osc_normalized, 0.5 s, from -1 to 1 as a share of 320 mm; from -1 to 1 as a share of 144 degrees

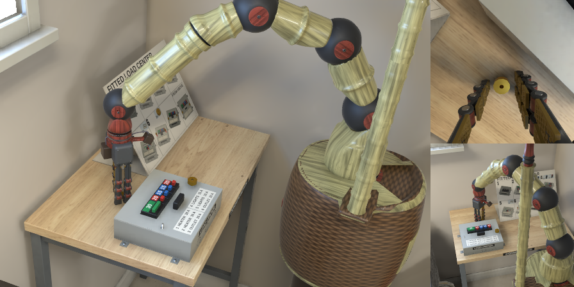R 594 343 24, 0 0 -100, -78 63 0, 42. Camera -97 1357 975, 32 -78 -53, -90 -43 10

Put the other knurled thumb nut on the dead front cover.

[0.003, -0.001, -0.001, 0.000, 0.000, 0.000, 0.73]
